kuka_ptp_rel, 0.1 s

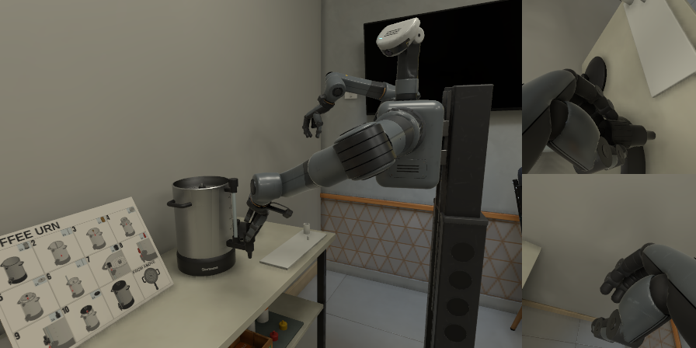R joints 113 128 -90 134 -97 83 -121, 400 -338 397, 1 -1 -100, 87 -50 1, 30, tips 16 23 124, 26 70 125, 6 70 125, -13 40 66. L joints 27 89 -53 132 69 -25 -37, 493 212 138, 45 6 -89, -13 99 0, 30, tips 17 -22 123, 25 -68 124, 6 -69 125, -13 -40 62. Torso joints 670. Base. Camera 116 1163 539, 33 -92 -20, -94 -33 -3

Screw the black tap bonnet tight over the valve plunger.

R: PTP_REL {A1 -0.02, A2 -0.11, A3 -0.02, A4 -0.08, A5 -0.01, A6 -0.01, A7 0.03}
R: GRIP(30.7)
L: PTP_REL {A1 -0.28, A2 -1.52, A3 3.35, A4 -2.94, A5 11.80, A6 -5.04, A7 -14.34}
L: GRIP(15.1)
L: SET_ring({ring_x 0.0, ring_y 0.0, ring_z -1.1})
